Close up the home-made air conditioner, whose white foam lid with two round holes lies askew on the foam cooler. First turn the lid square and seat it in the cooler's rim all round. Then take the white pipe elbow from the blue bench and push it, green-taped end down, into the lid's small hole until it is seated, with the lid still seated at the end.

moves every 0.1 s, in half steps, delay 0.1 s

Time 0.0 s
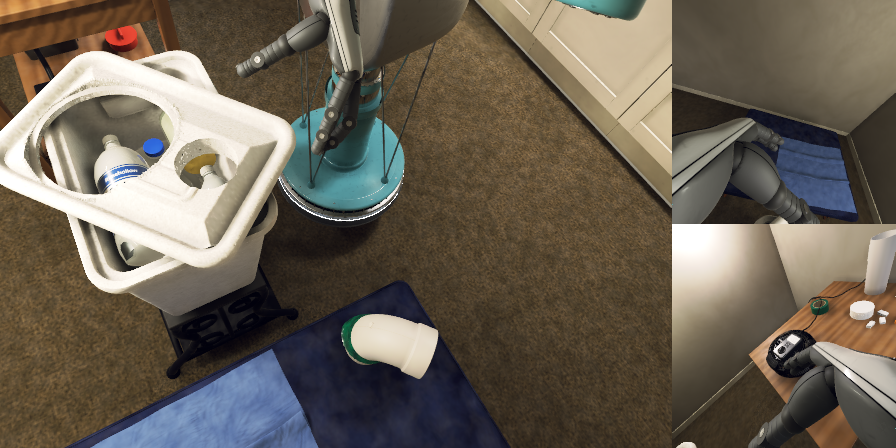C562 R387615530484552416416538539096t515488623i521606624m504606625e467618597 L493596337435562456427465559096t515512623i521394624m504394625e574562359

hold
L500502500
L498510503506502502500
L495524511516504505500e506508499
L490538520527504507500e508510499
L486548532536506512500e511516498
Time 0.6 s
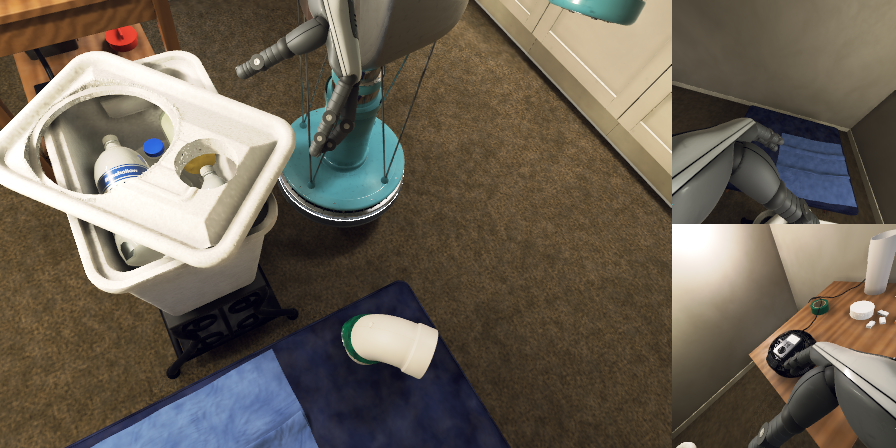C562 R387615530484552416416538539096t515488623i521606624m504606625e467618597 L492599339433563461429459557096t515512623i521394624m504394625e575563359

L480558545547508517500e514528495
L473562560558508523500e515534493
L464558576567508527500e514540491
L456548590576506531500e514544491
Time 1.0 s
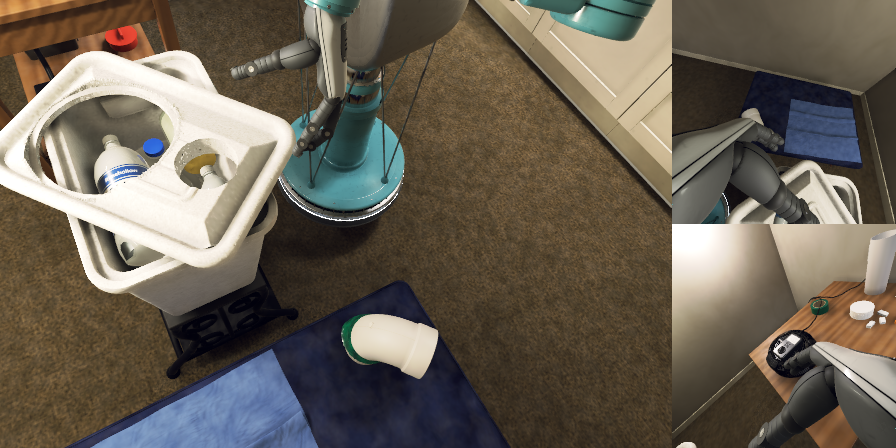C562 R387615530484552416416538539096t515488623i521606624m504606625e467618597 L487612350423562488439432540096t515512623i521394624m504394625e578570358

L448530601586502538500e512550491
L440508605592496543500e510556490
L434482600600490546500e501562488
L429458587604484547500
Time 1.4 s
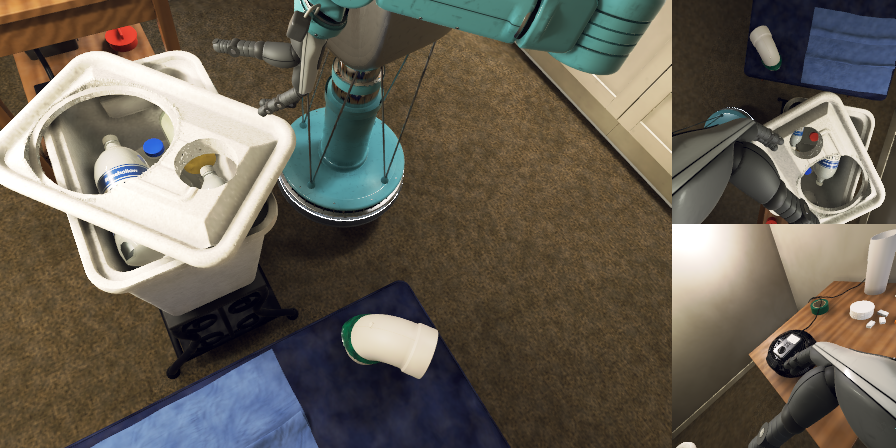C562 R387615530484552416416538539096t515488623i521606624m504606625e467618597 L473614375406529520467408480096t515512623i521394624m504394625e580581356

L428438564607476544500
L428432537609468538500
L426436506611462532500
L427450478609456521500e467560488
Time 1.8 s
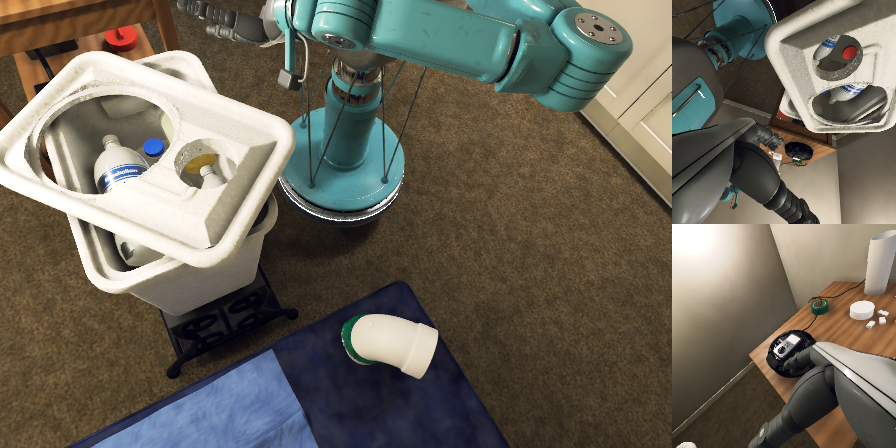C562 R387615530484552416416538539096t515488623i521606624m504606625e467618597 L460601383401493508498438422096t515512623i521394624m504394625e577593353

L431476459606452508500e460552490
L434506451600452496500e455542490
L438544452592452483500e452544492
L445574457583454472500e449536492
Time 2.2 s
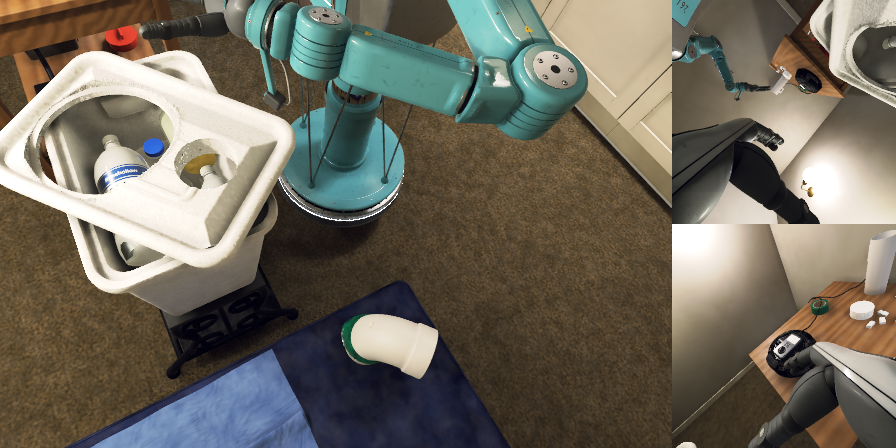C562 R387615530484552416416538539096t515488623i521606624m504606625e467618597 L446599373405497468532506405096t515512623i521394624m504394625e568603351

L457596471573458462500e450526493
L469610487564462457500e449522495
L483616503553468452500
L497614515542472449500
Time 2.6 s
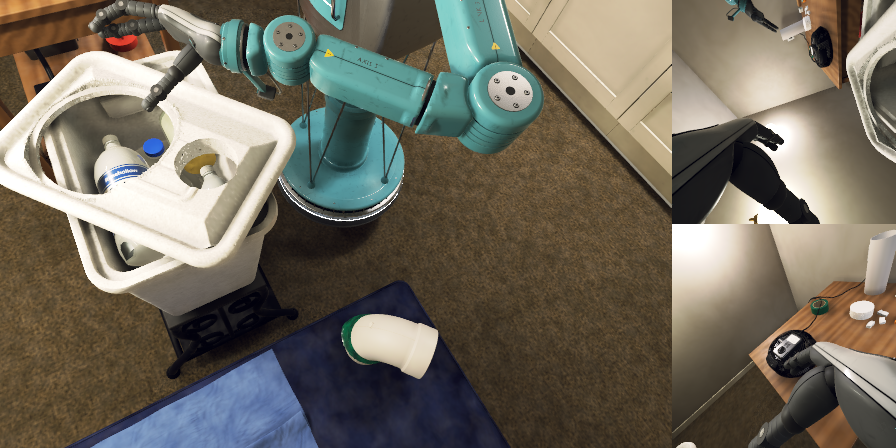C562 R387615530484552416416538539096t515488623i521606624m504606625e467618597 L439621367423542451563535431096t515512623i521394624m504394625e558608350

L509606522534478450500e458506499
L517592525526482455500e464500498
L521574523518486461500e468498499
L520560520514490468500e476500499
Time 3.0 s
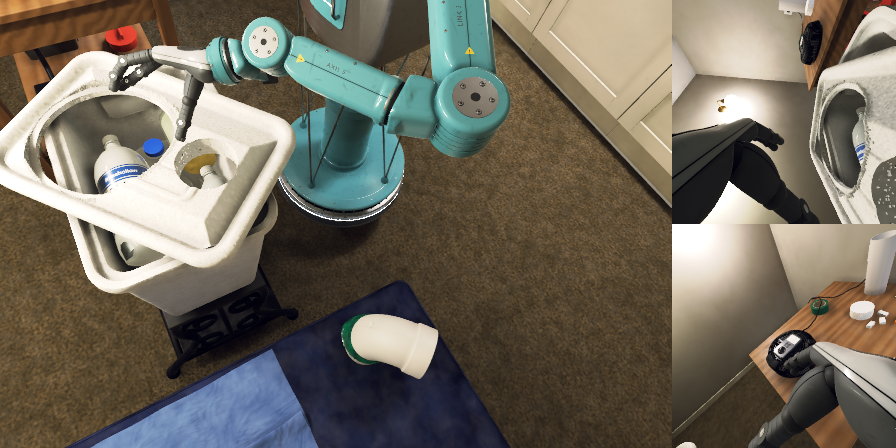C562 R387615530484552416416538539096t515488623i521606624m504606625e467618597 L442643371450574455583525450096t515512623i521394624m504394625e550609350

L517542515509494474500
L512524511505496484500
L505512506
L502504501501500498500
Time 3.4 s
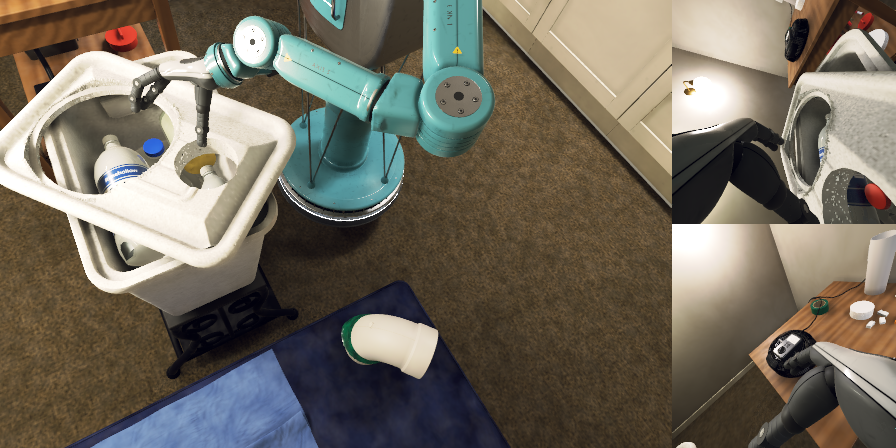C562 R387615530484552416416538539096t515488623i521606624m504606625e467618597 L445651374465583458588514454096t515512623i521394624m504394625e547609350

hold
hold
L497522498t500499500i500501500m500501500
L494544495t500494501i500506501m500507500
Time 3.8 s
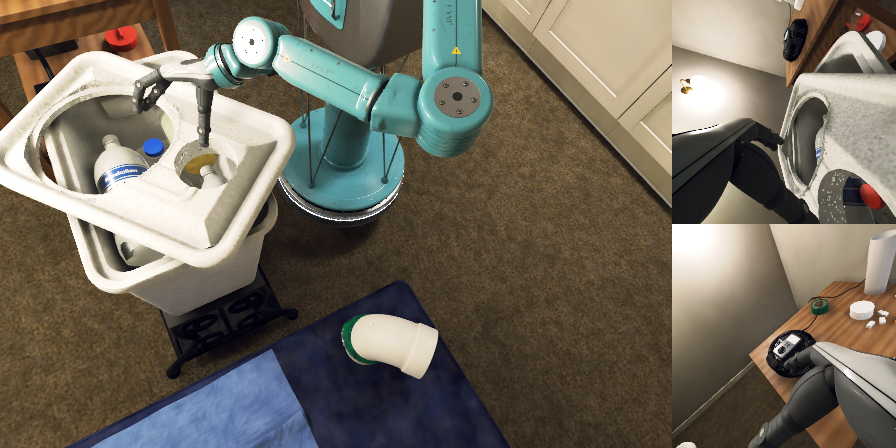C562 R387615530484552416416538539096t515488623i521606624m504606625e467618597 L445652374465584458588514454096t515512623i521394624m504394625e547610350

L492558494t500489501i500511501m500512500
L492556491t500485501i500514501m500512500
L493548492t500487500i500512500m500512500
L495540494t500488500i500511500m500512500
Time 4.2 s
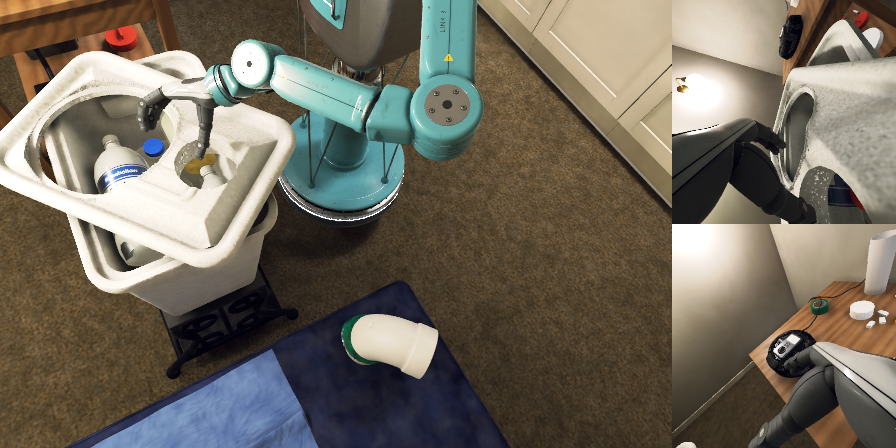C562 R387615530484552416416538539096t515488623i521606624m504606625e467618597 L444663373465584458588514454076t515498625i521408626m504406625e546615351

L495534496t500488500i500511500m500512500
L495528496t500489500i500511500m500512500
L498518496t500496500i500501500m500501500
Lt500501500i500501500m500501500
